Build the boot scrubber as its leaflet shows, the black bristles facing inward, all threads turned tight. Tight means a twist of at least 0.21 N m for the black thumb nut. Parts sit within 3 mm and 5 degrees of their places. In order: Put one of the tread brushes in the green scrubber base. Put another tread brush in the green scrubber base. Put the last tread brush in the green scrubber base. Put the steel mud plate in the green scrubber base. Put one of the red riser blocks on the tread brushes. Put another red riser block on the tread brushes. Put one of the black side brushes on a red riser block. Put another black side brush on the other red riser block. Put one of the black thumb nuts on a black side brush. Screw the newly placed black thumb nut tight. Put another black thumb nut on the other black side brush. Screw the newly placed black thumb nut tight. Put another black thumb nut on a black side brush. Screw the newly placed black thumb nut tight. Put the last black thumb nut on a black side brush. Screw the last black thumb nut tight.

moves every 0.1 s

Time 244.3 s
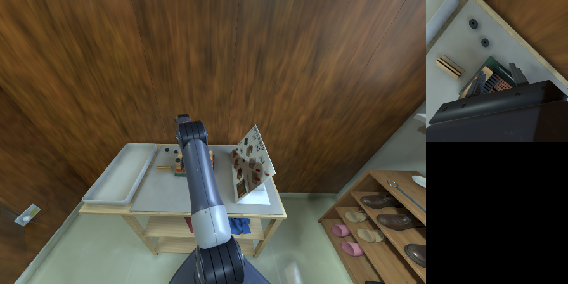C538 R453655444483593534558481579056e488572347

B551544501
B551544500
B549543500
B546540500
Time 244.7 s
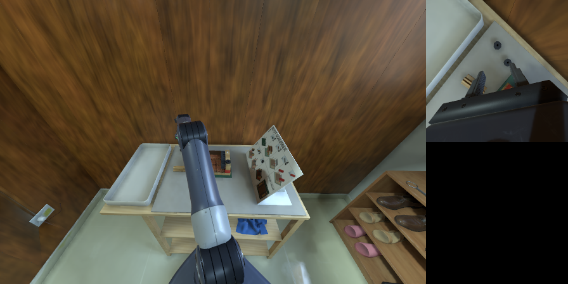C538 R453656444484593534558481579056e488572347

B542537500
B538533500
B532528500
B526522500
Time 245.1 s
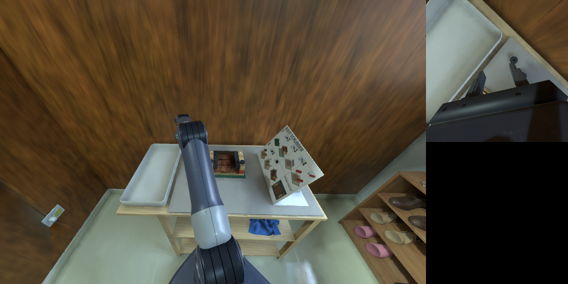C538 R453655444484593534558481579056e485571347

B520517500
B512511500
hold
hold
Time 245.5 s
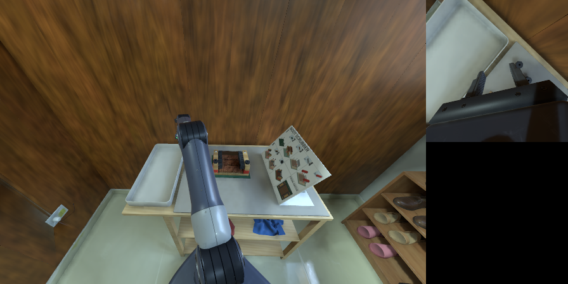C538 R453655444484593534558481579056e485571347

hold
R500500500
hold
hold
hold
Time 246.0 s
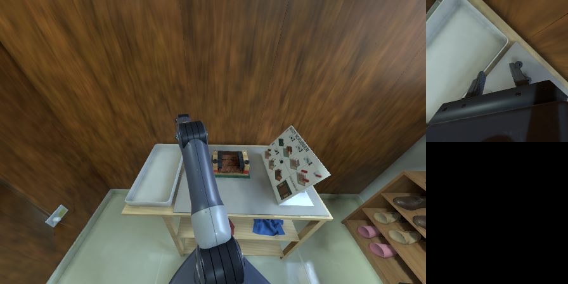C538 R453656444483593534558481579056e485572347

R514507508501509505500
R527515518502519511500
R536524523503522514500
R535529523503520513500
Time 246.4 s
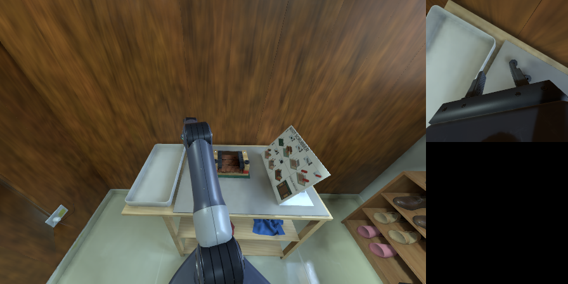C538 R462662451480589540575488565056e490575350

R532535521502518512500
R525537517501515511500
R515533509501510507500
R505524503501505503500
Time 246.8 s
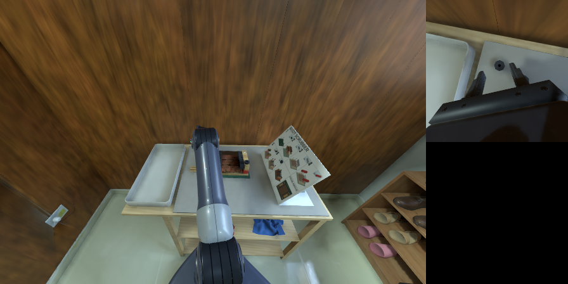C538 R473677458476585547589499546056e495584356

R501513500
hold
hold
hold
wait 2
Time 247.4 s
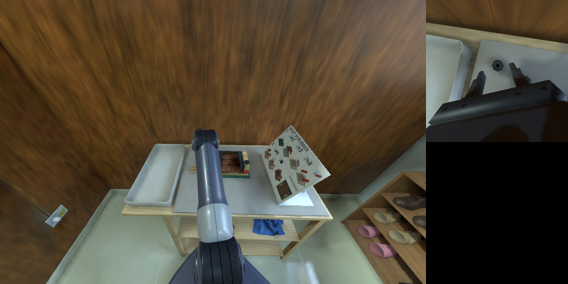C538 R473681458477585547590500545056e495587357

hold
R499510503500497500500
R498520507499494500500
R497523508499495500500
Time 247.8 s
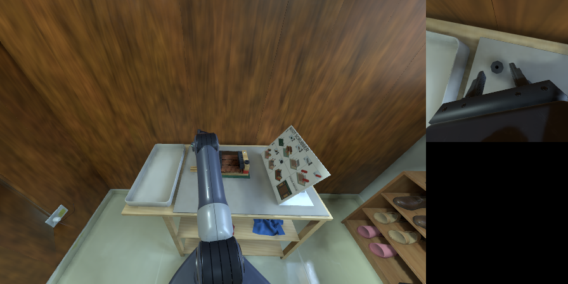C538 R473687460474585545587500549056e496592359

R495517508
R496509504
R499502501
hold
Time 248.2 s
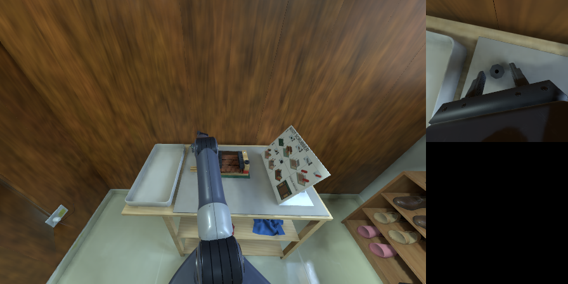C538 R471691462474585545587500550056e495598361

R501499499500500500460
R500498499500500500460
R500498499500500500460
R500498499500500500460
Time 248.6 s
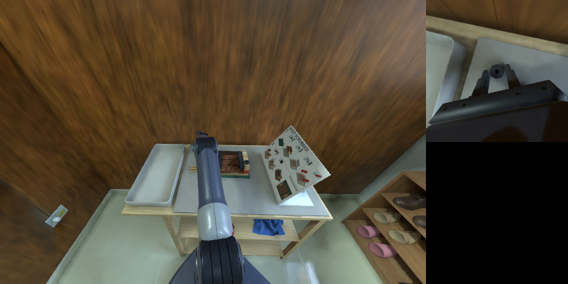C538 R471690462474585545587500550032e495598361

R501499499500500500464
hold
R500499499
hold
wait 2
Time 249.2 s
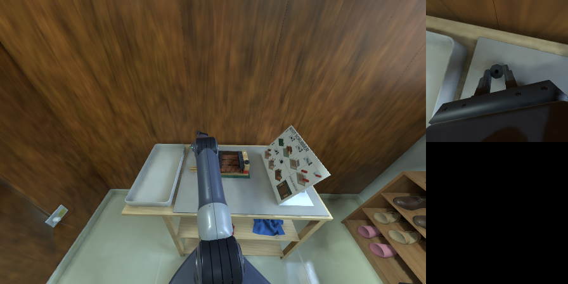C538 R471690462474586545587500550029e495598362

R504481497
R510464495500501500500
R522459491500502500500
R533467487500502500500
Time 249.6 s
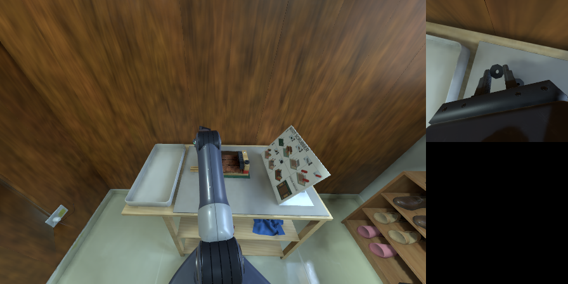C538 R478677460475585546588500548029e498588358

R542471486500502500500
R545476484500502500500
R548480482500503500500
R547484482500503500500
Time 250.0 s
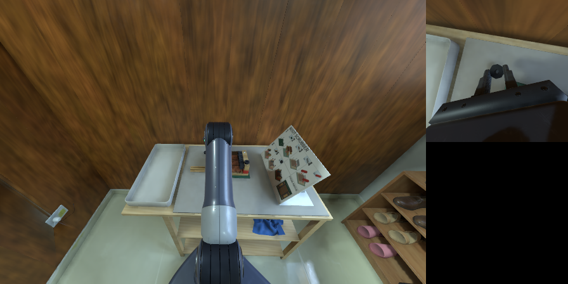C538 R498667453476585547589500545029e507575352

R548486483500502500500
R549488483500502500500
R549489482500502500500
R549489482500503500500
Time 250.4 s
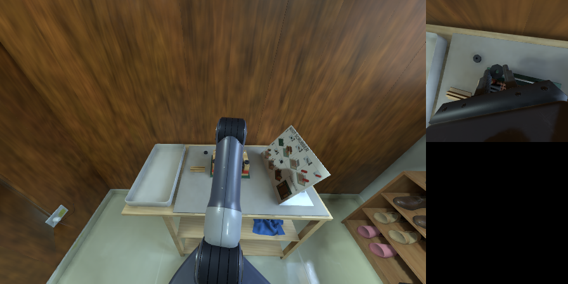C538 R516663446477585548591501542029e517568346

R550491482
R550492482500502499500
R550494482499503499500
R549494483500503500500
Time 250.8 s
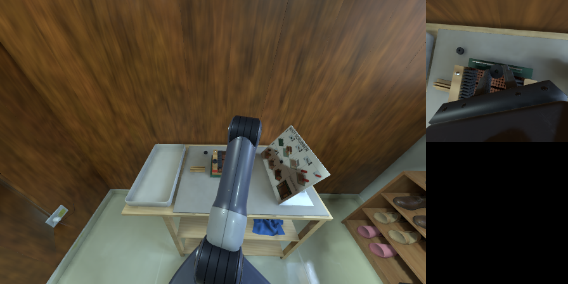C538 R541659438480585548592500538029e527564341

R549496483500503500500
R545499484500503500500
R532504488
R518508493500502499500
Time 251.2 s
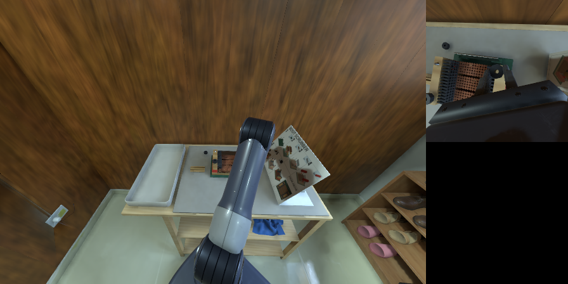C538 R557660432481585549594501535029e536564338

R507506497
hold
R499500499
hold
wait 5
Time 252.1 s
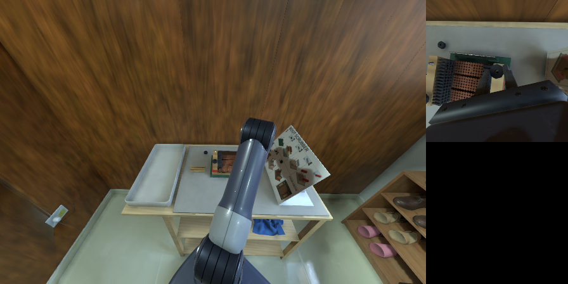C538 R558661431482585549594500534029e536564338

R499502498499500500500
R498506497
R498507498
R499506499
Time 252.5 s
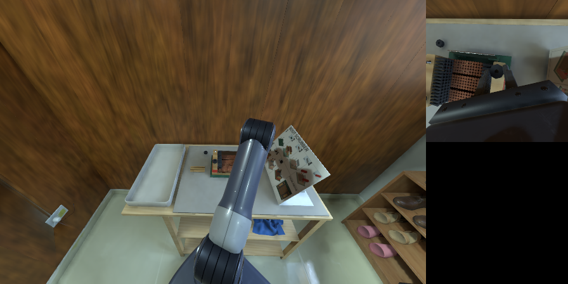C538 R558664431482586549594500534029e537565338

hold
R500501500500500500500
hold
hold
R500499500
hold
hold
hold
R500499499
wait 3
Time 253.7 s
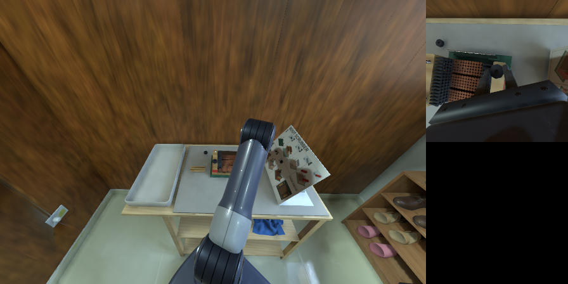C538 R558664431482585549594501534029e537565339

R500499499500500500513
hold
hold
hold
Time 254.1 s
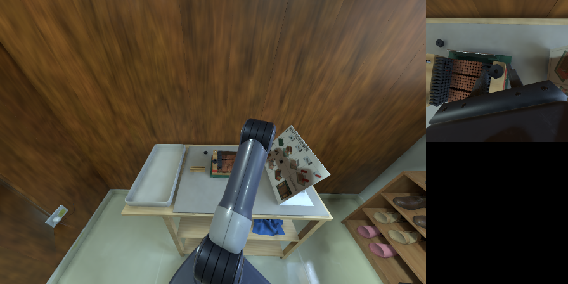C538 R558664431482586549594501534042e537566339

R499500500498498498500
R499501500492488491500
R499502499486477483500
R499501498483466479500
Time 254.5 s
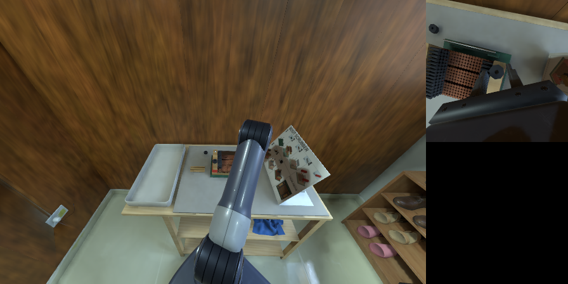C538 R558665431486592536586494551042e535568342

R500500498482458479500
R501499498481454483500
R500499499482453486500
R499499499490452492500
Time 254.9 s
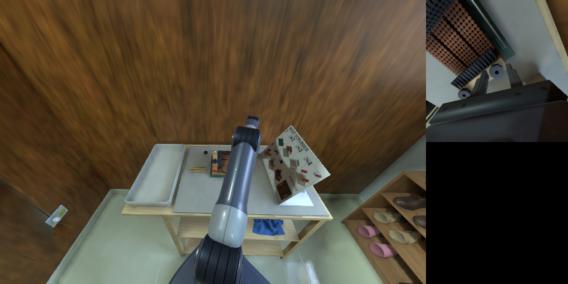C538 R558665430498600503533498594042e532581351

R499499498497450497500
R500499498500448499500
R500499499500448500500
R500499500500448500500
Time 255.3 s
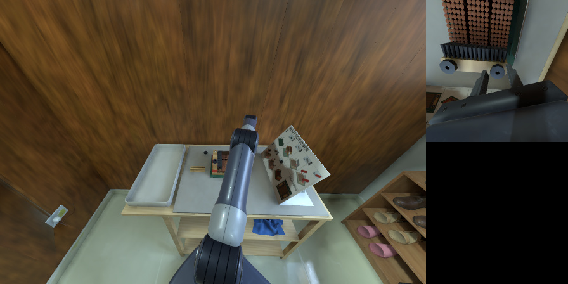C538 R558665430500600500457500590042e531583352

R500499499501448500500
R499499499501448500500
R499499499500448499500
R499500499500447499500
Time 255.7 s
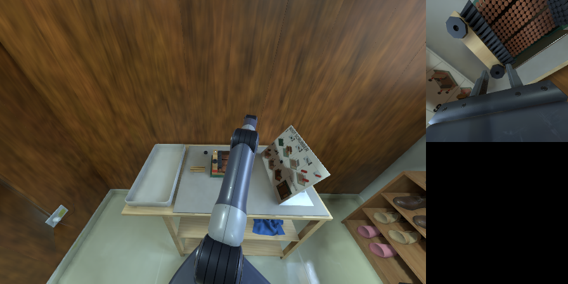C538 R558665430499600500410499543042e531583352

R500499499500448499500
R500499499500449499500
R499499499500448500500
R499499499500448500500
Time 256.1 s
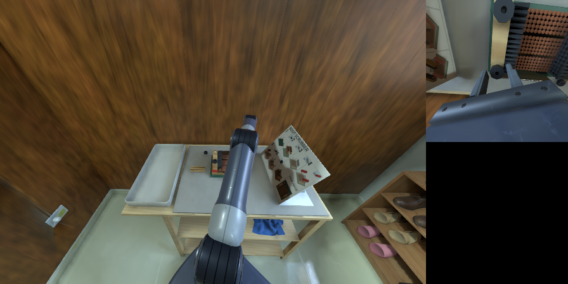C538 R558665430500600500410499457042e531583352

R500499499500447499500
R500499499500448499500
R500499499500448500500
R500499499500447500500
